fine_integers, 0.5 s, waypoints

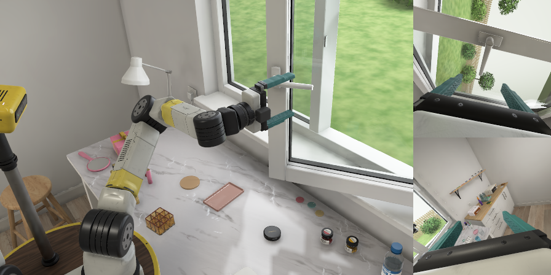R 414 -240 1336, 67 70 -23, 63 -71 -32, 110. L 222 706 1372, 4 100 0, 0 0 100, 105. Camera 958 -17 1906, -72 44 -54, 57 82 -10
41388,-23986,133588,-19918,-4844,-13583,11000,22169,70571,137226,396,22020,22057,10526

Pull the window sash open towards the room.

41383,-23989,133587,-19903,-4844,-13594,11000,23206,66959,137183,973,21724,21808,11000
